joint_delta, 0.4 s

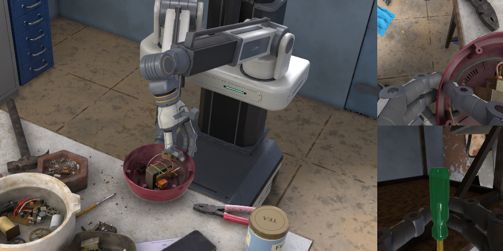R joints -26 67 154 157 -25 111, 727 201 666, 81 58 1, -58 81 0, 14, tips 0 -16 145, 12 16 146, -12 13 145. L joints -5 105 229 -26 -102 170, 691 213 836, 7 42 -91, 99 -16 0, 0, tips 0 12 144, 12 -3 146, -12 -7 146. Torso joints 376. Camera 1684 701 1753, -72 -35 -60, -48 88 6

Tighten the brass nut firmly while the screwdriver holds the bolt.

R497500497532501466487t500521490i500481491m500487495 L499498500501500503499t500484493i500516491m500518491
